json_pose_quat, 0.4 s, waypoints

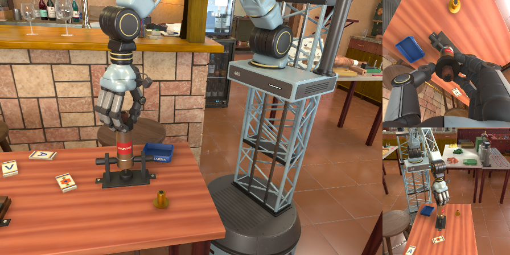R 753 53 215, 1 0 -100, 95 33 1, 52, tips 0 -35 175, 30 25 176, 0 40 178, -30 27 176. Camera 1057 771 570, -55 -71 -43, -80 59 6
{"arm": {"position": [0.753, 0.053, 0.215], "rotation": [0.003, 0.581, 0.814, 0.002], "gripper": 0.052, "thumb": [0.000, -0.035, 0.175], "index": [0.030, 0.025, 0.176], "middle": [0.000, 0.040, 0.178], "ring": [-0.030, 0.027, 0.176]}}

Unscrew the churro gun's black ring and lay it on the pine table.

{"arm": {"position": [0.756, 0.050, 0.216], "rotation": [0.002, 0.231, 0.973, 0.002], "gripper": 0.037, "thumb": [0.000, -0.016, 0.169], "index": [0.030, 0.023, 0.176], "middle": [0.000, 0.021, 0.174], "ring": [-0.030, 0.022, 0.175]}}
